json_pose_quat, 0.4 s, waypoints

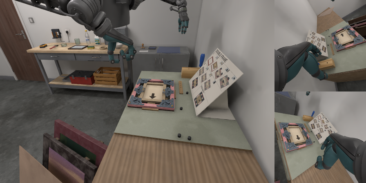R 380 -401 1197, 0 0 -100, 58 82 0, 16, tips 17 25 107, 17 69 108, 7 43 74, -10 40 66. L 381 399 1195, 1 0 -100, -57 82 -1, 75, tips 15 -2 124, 24 -92 126, 6 -92 125, -10 -40 66. Base. Camera 713 -835 1392, -46 72 -52, 86 51 -5
{"right": {"position": [0.380, -0.401, 1.197], "rotation": [0.001, 0.304, 0.953, 0.001], "gripper": 0.016, "thumb": [0.017, 0.025, 0.107], "index": [0.017, 0.069, 0.108], "middle": [0.007, 0.043, 0.074], "ring": [-0.010, 0.040, 0.066]}, "left": {"position": [0.381, 0.399, 1.195], "rotation": [0.002, -0.301, 0.954, -0.002], "gripper": 0.075, "thumb": [0.015, -0.002, 0.124], "index": [0.024, -0.092, 0.126], "middle": [0.006, -0.092, 0.125], "ring": [-0.010, -0.040, 0.066]}, "base": [0.000, 0.000, 0.000]}

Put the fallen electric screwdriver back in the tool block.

{"right": {"position": [0.380, -0.400, 1.196], "index": [0.017, 0.069, 0.107]}, "left": {"position": [0.380, 0.400, 1.195], "index": [0.024, -0.091, 0.126], "ring": [-0.010, -0.041, 0.066]}, "base": [-0.027, 0.079, -0.127]}
